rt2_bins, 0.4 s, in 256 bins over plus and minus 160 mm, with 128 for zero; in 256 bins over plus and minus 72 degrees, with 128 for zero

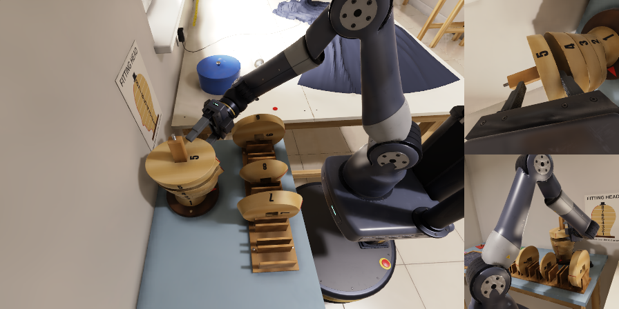R 585 -30 171, 64 73 -22, -14 -16 -98, 70. Base. Camera 489 367 627, 0 -62 -79, -100 4 -3

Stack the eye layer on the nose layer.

0 107 105 129 127 128 128 93 128 128 128
